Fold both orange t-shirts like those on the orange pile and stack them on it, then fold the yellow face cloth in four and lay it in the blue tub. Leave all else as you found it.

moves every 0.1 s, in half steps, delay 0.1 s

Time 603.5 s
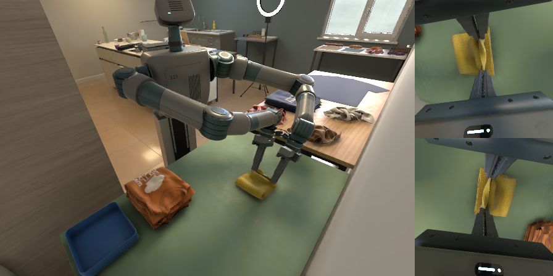C535 R552666419473590465434456439006e503583394 L569666399463590475566544561006e619589495

R498496501499500498500
L500498500499502498500
R498496501 L498496501
hold
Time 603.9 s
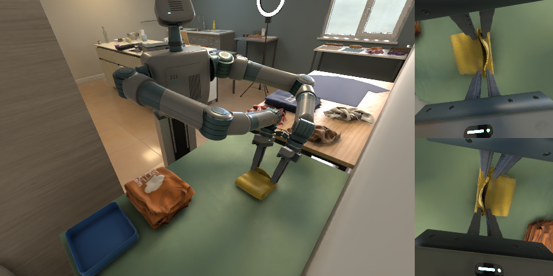C535 R552666419473590465434456439015e503583394 L569666399463590476566543561015e619589495

L498496501500500500500
R496498502 L498498501
hold
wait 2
R501496502500500500503 L499496503502500499503
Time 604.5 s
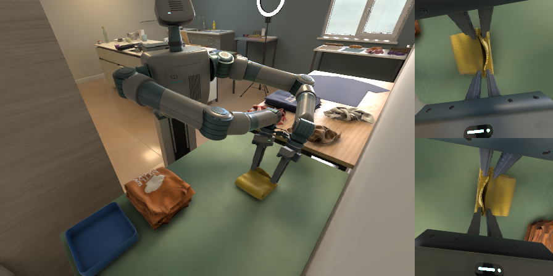C535 R551666419473590465434456439015e503583394 L569666399463590476566543561015e619589495

R503496505504500498500 L501494506503498496500
R508492510504498495500 L506492511504498495500
R509490513507498492500 L509490513507500492500
R512486514509500491500 L510488515509500491500
